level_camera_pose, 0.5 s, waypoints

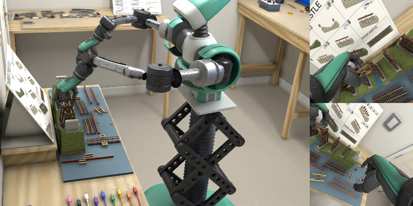R -280 779 1884, 0 100 -1, -96 0 -28, 39, tips 15 10 125, 15 84 125, 6 44 74, -10 40 66, -22 39 60. L -324 839 1596, 2 100 1, 96 -2 26, 27, tips 15 -27 124, 24 -69 125, 6 -68 125, -10 -41 60, -22 -40 54. Base. Camera 981, 3 46 89, 100 -6 0
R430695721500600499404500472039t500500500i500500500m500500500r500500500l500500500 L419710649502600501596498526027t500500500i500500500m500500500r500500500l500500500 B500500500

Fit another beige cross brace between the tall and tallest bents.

Rt500499500m500500499 L419713649502600501596498526012t501495499i500502500m500502499l500500501
